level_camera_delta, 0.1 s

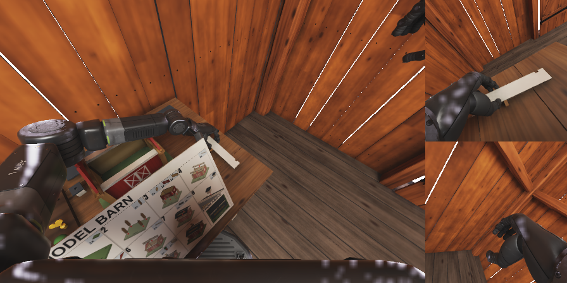R 370 133 336, -9 86 49, -15 -50 85, 40, tips 15 20 124, 21 74 125, 4 74 125, -12 75 122, -27 77 109. L -11 585 423, 17 98 -12, -72 4 -69, 26, tips 15 -45 122, 22 -87 128, 3 -86 125, -10 -40 66, -22 -39 60. Base. Head 0 52. Camera 1423, 0 80 60, 100 0 0

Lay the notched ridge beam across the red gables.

R500500500500500500501t500500500i500499500m500500500r500500500l500500500 L496474512499500500485t501494498i500502500m500506499r500500499l501500499 B500500500
